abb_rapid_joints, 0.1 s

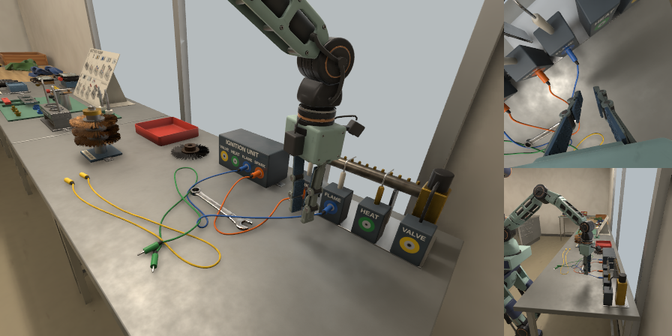R joints -13 45 -31 87 26 56 -6, 589 -69 79, 1 0 -100, -33 -95 0, 28. Torso joints 368. Base. Camera 182 -295 390, 66 60 -45, 69 -72 5
MoveAbsJ [-13.5,44.5,-30.8,86.5,25.7,55.5,-5.6], vmax, fine, tool0;
g_MoveTo 28.4;
Set_torso [368.1];
Set_base [0.0,0.0,0.0];

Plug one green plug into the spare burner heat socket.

MoveAbsJ [-21.9,39.5,-36.4,98.2,28.1,51.8,14.0], vmax, fine, tool0;
Set_base [0.2,0.0,0.0];
